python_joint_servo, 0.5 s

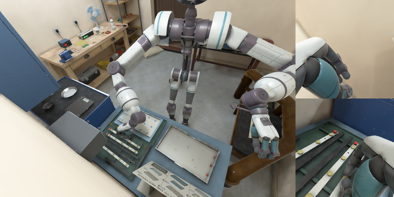R joints 66 40 -86 89 -151 94 -34, 718 -298 28, 28 0 -96, 9 -100 2, 0, tips 24 46 133, 27 74 135, 9 54 87. L joints 26 72 -24 123 8 -63 73, 665 472 332, 50 20 -84, -79 -29 -54, 14, tips 22 -41 153, 30 -75 155, 6 -76 155. Torso joints 564. Base. Camera 1038 142 992, -59 -33 -74, -38 92 -10
right.servo_j([1.154, 0.700, -1.505, 1.550, -2.629, 1.635, -0.595])
right.gripper.move(0.000)
right.move_thumb(0.024, 0.046, 0.133)
right.move_index(0.027, 0.074, 0.135)
right.move_middle(0.009, 0.054, 0.087)
left.servo_j([0.446, 1.254, -0.421, 2.140, 0.145, -1.106, 1.268])
left.gripper.move(0.014)
left.move_thumb(0.022, -0.041, 0.153)
left.move_index(0.030, -0.075, 0.155)
left.move_middle(0.006, -0.076, 0.155)
torso.move(0.564)
base.move(0.000, 0.000, 0.000)

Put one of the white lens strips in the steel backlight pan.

right.servo_j([1.161, 0.704, -1.502, 1.561, -2.623, 1.645, -0.599])
right.move_thumb(0.024, 0.047, 0.132)
right.move_index(0.027, 0.072, 0.134)
right.move_middle(0.009, 0.055, 0.084)
left.gripper.move(0.015)
left.move_thumb(0.022, -0.040, 0.153)
left.move_index(0.030, -0.076, 0.155)
